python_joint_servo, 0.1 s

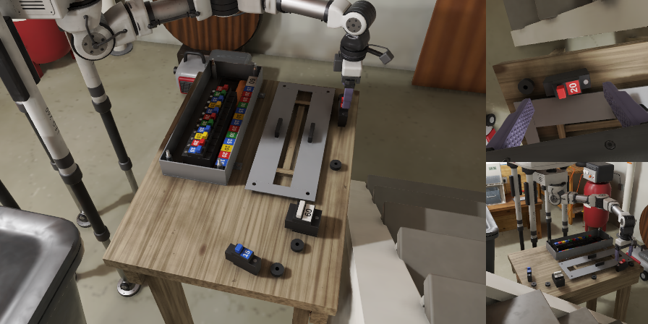R joints -29 95 92 57 86 90 -22, 909 11 97, 2 0 -100, -10 -99 0, 91. Torso joints 602. Base. Camera 711 -937 856, -7 67 -74, 100 7 -4
arm.servo_j([-0.513, 1.650, 1.599, 0.991, 1.497, 1.578, -0.377])
arm.gripper.move(0.091)
torso.move(0.602)
base.move(0.000, 0.000, 0.000)

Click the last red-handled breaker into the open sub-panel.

arm.servo_j([-0.515, 1.637, 1.606, 0.996, 1.504, 1.564, -0.381])
